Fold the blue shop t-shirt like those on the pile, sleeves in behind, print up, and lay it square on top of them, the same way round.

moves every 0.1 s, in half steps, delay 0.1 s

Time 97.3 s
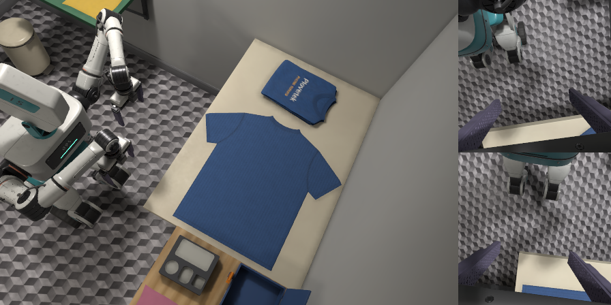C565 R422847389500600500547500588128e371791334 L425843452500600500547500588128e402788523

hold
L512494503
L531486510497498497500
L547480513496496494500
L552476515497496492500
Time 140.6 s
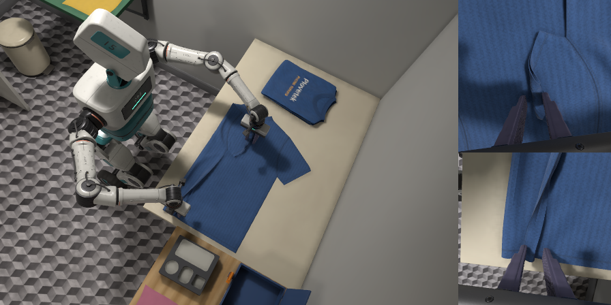C565 R477900359500600500588500453030e404817354 L561900455500600500412500547030e511824510

R515492491 L518492490496500494500
R523488489 L528486487495500491500
R529484485 L531484481495500491500
R529482485 L528484482497500492500
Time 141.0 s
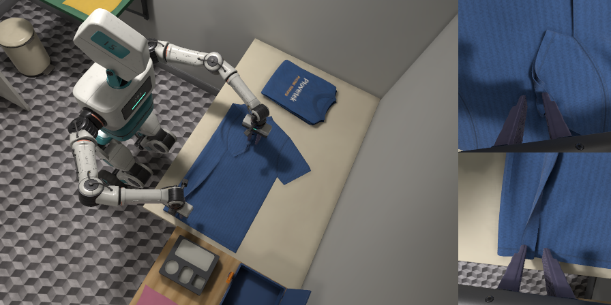C565 R481898357500600500588500453030e408817355 L566898453505600497412506547030e510825508

R524482487e523490513 L526484488497498492503
R520486489 L518482489492488494500
R518486490 L512482492488476497507
R514486493 L510482493489470499500
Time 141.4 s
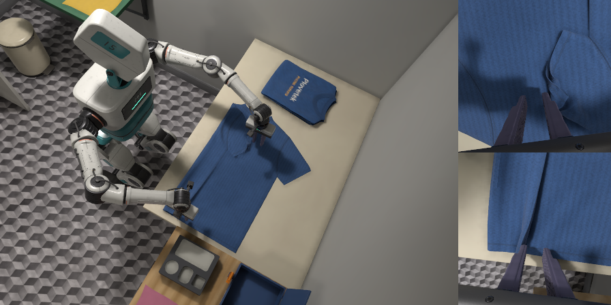C565 R486894354500600500588500453030e412816358 L570894450510599493409512541030e510824507

R512486492500500500503 L510482493489470499500
R514486493 L510482493489470499503
R514484493 L509482495489468499506
R512486492 L507482494487468499500
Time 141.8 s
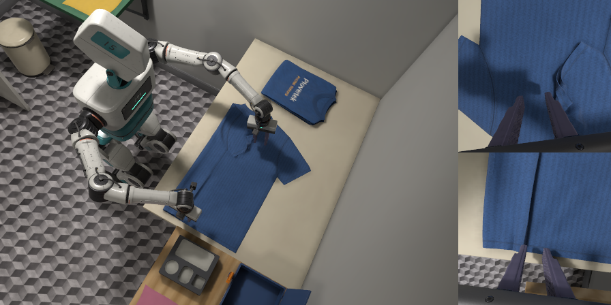C565 R489891353500600500588500453033e415816359 L572890448513598488403515518043e510822509

R512486492 L509480495487470499503
R512486492 L508480497489470499500e499480513
R511486494 L509480495489470499503
R511488494 L507480494489470499500
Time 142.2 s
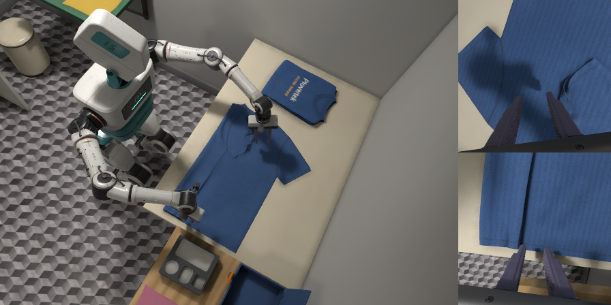C565 R492888351500600500588500453033e418815361 L574886448517597483402516493049e510818513

R511486494500500500503 L508480497489470499503
R511486494 L507480499489470499500
R511486496 L508478497489470499503
R509488495 L506478496489470499500
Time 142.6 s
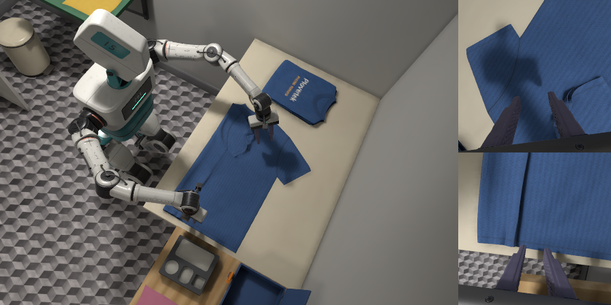C565 R494885350500600500588500453036e420815363 L576881447522595479406515470055e510815516

R510486493 L505478498490470498503
R509486495 L506478501488470497500
R506486496 L507476499487470499503
R506486496 L505476498489470499500
